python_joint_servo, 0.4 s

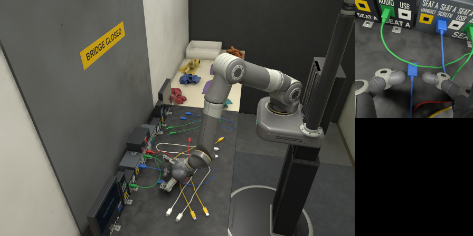R joints -43 55 5 112 68 -46 77, 574 351 25, 71 4 -70, 14 -99 9, 30, tips 0 -28 157, 30 125 156, 0 25 160, -30 123 158. Torso joints 869. Camera 225 1206 1047, 24 -78 -58, -96 -27 -3
arm.servo_j([-0.747, 0.962, 0.082, 1.957, 1.179, -0.805, 1.341])
arm.gripper.move(0.030)
arm.move_thumb(0.000, -0.028, 0.157)
arm.move_index(0.030, 0.125, 0.156)
arm.move_middle(0.000, 0.025, 0.160)
arm.move_ring(-0.030, 0.123, 0.158)
torso.move(0.869)

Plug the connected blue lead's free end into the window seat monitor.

arm.servo_j([-0.744, 0.997, 0.082, 1.935, 1.170, -0.806, 1.360])
arm.move_thumb(0.000, -0.027, 0.158)
arm.move_index(0.030, 0.125, 0.157)
arm.move_ring(-0.030, 0.126, 0.157)
